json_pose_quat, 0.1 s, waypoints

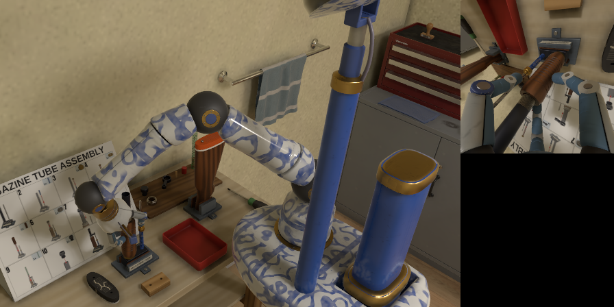R 411 326 155, 25 -53 -81, 61 74 -29, 57, tips 0 -37 146, 31 18 147, -32 18 146. Base. Camera -488 926 1095, 56 -62 -54, -71 -70 7
{"arm": {"position": [0.411, 0.326, 0.155], "rotation": [0.209, 0.285, 0.908, -0.225], "gripper": 0.057, "thumb": [0.000, -0.037, 0.146], "index": [0.031, 0.018, 0.147], "middle": [-0.032, 0.018, 0.146]}, "base": [0.000, 0.000, 0.000]}

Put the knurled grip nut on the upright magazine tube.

{"arm": {"position": [0.406, 0.335, 0.170], "rotation": [0.209, 0.285, 0.908, -0.224], "thumb": [0.000, -0.035, 0.147], "index": [0.030, 0.018, 0.147], "middle": [-0.031, 0.018, 0.146]}}
